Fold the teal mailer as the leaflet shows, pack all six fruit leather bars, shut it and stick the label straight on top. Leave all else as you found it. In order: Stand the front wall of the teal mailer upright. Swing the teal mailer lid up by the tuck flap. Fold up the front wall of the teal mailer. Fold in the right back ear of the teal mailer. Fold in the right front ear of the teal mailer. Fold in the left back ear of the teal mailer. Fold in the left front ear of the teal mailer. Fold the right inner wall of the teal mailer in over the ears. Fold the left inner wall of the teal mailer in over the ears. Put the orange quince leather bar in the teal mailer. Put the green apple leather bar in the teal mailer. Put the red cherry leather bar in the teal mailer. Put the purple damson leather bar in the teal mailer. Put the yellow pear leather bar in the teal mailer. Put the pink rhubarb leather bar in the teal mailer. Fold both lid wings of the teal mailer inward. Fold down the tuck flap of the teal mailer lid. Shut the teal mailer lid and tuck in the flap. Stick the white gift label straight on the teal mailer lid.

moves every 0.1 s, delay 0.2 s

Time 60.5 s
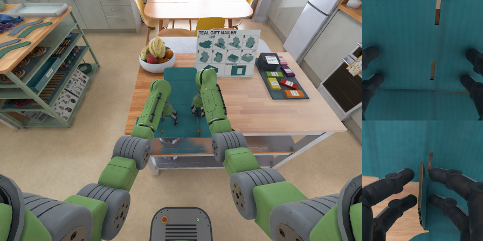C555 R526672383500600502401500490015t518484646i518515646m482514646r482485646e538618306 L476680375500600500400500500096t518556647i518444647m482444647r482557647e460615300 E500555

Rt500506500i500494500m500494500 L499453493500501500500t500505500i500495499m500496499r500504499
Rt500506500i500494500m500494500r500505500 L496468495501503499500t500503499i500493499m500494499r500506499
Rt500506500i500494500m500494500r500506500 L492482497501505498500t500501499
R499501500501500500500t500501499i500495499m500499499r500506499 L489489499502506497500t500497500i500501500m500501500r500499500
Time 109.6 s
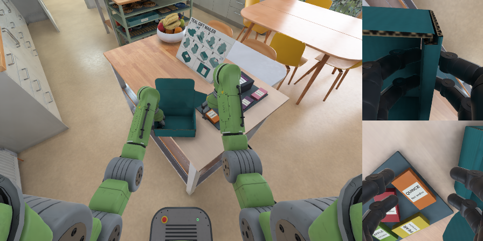C555 R539651365500600507400500500063t518461646i518540647m482540646r482460646e542617289 L465677368500599510400500501004t519513645i518493643m482492644r482512644e452623287 E500555

B494458534
Lt500492496m500516491 B494463530
B494467526
B495473522
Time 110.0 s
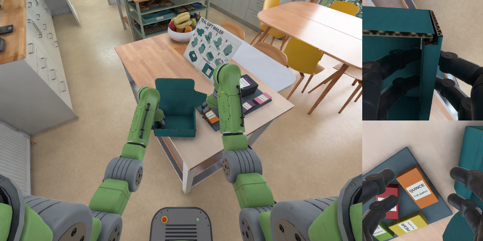C555 R538651365500600507400499500063t518461646i518540647m482540646r482460646e543617289 L465677368500599510400500501004t519513645i518493643m482492644r482512644e453623285 E500555

B497478518
B498484513
B498489508
B499495504
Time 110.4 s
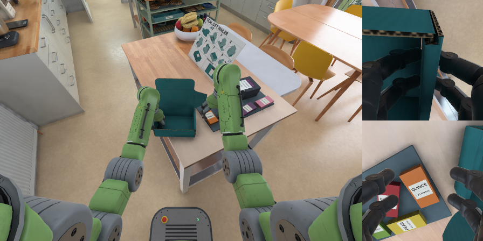C555 R538651365500600507400499500063t518461646i518540647m482540646r482460646e543617289 L465677368500599510400500501004t519513645i518493643m482492643r482512644e453623285 E500555

B500495504
B501489510
B502479519
B504469527
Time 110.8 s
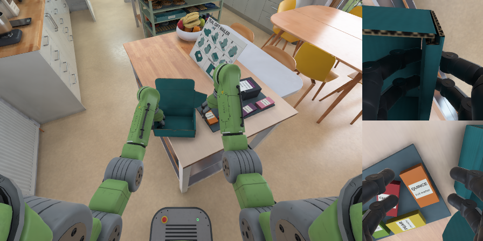C555 R539651364500600507400500500063t518461646i518540647m482540646r482460646e544617289 L465677368500599510400500501004t519513645i518493643m482492643r482512644e454623285 E500555

B506459535
B507452541
B508446547
B509442551
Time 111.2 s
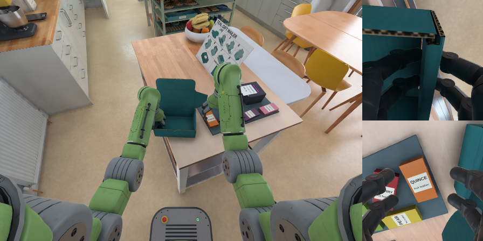C555 R540651365500600507400500500063t518461646i518540647m482540646r482460646e544617288 L466677368500599510400500501004t519514645i518493643m482492643r482512644e454623286 E500555

B509440553
B509440553
B509441552
B509443550
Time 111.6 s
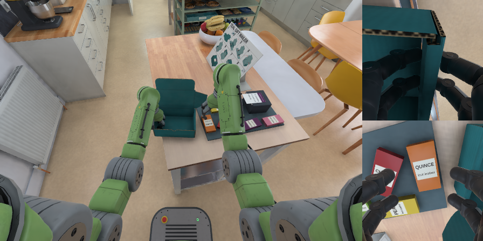C555 R539651365500600507400500500063t518461646i518540647m482540646r482460646e544617289 L465677368500599510400500501004t519514645i518493643m482492643r482512644e454623285 E500555

B508448546
B507454540
B505462533
B504471525
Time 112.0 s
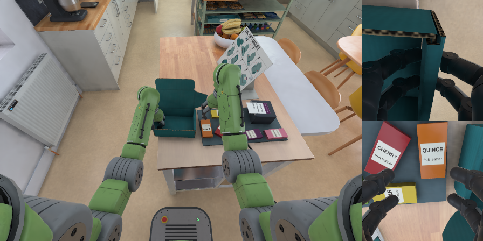C555 R538651365499600507400499500063t518461646i518540647m482540646r482460646e541617288 L465677368500599510400499501004t519514645i518493643m482492643r482512644e451623285 E500555

B502481517
B501491508
hold
Lr500482491
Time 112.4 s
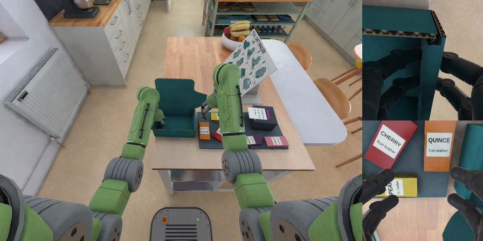C555 R538651364499600506400499500063t518461646i518540647m482540646r482460646e542617288 L464677367500599510400499501004t519514645i518493643m482492643r482512644e452623284 E500555

hold
hold
hold
hold
